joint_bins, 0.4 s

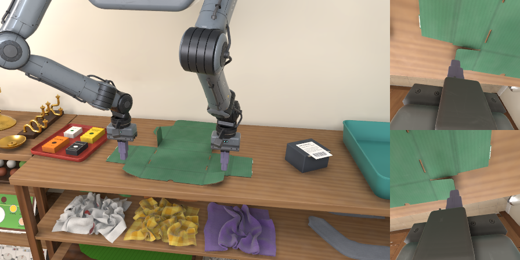R joints -54 -10 4 107 5 -53 -14, 54 -234 924, 0 -1 -100, 0 -100 1, 0. L joints -38 23 -44 103 24 -59 26, 54 134 922, 0 0 -100, 0 -100 0, 0. Torso joints 756. Base. Camera -966 -308 1544, 89 16 -43, 18 -98 1

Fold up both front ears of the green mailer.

145 131 141 98 113 141 135 0 130 120 145 102 102 147 137 0 128 128 128 128
